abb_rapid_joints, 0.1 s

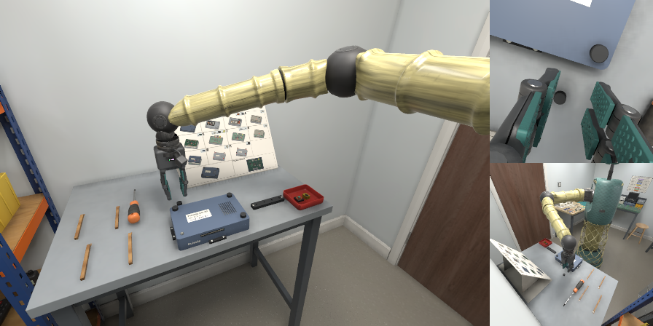R joints 94 36 72 80 96 76 -112, 876 -217 81, -1 0 -100, 43 90 -1, 35. Torso joints 664. Base. Camera 329 110 472, 57 -70 -44, -77 -63 1
MoveAbsJ [94.1,36.3,71.8,80.0,96.2,75.5,-112.4], vmax, fine, tool0;
g_MoveTo 34.8;
Set_torso [664.0];
Set_base [0.0,0.0,0.0];

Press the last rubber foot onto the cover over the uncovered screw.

MoveAbsJ [92.8,35.5,71.6,75.5,96.4,74.7,-116.0], vmax, fine, tool0;
Set_base [-0.1,0.0,0.0];
